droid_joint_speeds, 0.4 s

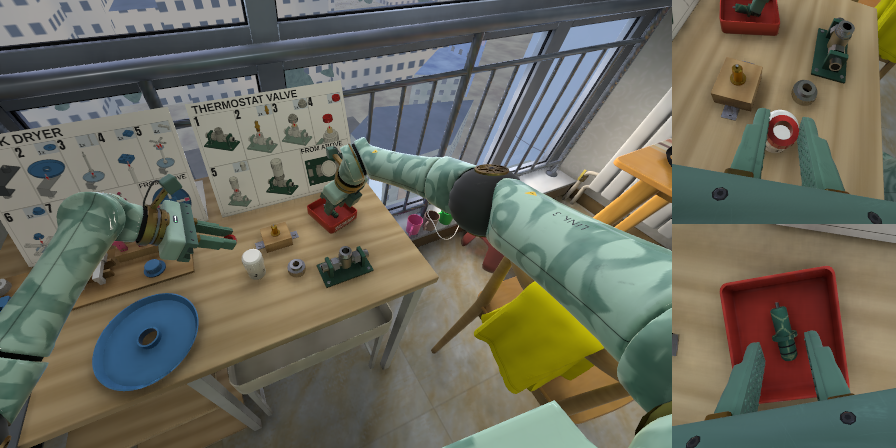R joints 77 15 -89 36 -112 58 -21, 692 -187 46, 34 16 -93, 46 -89 1, 36. L joints 49 22 -34 76 105 -88 148, 574 78 141, 11 -76 -64, -99 -15 0, 25. Torso joints 321. Camera 149 -23 595, 64 -20 -74, -29 -96 0

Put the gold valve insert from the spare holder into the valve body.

[0.09, 0.24, -0.02, 0.56, -0.12, -0.04, 0.26, 0.64, 0.00, 0.00, 0.00, 0.00, 0.00, 0.00, 0.00, 1.00, 0.000]
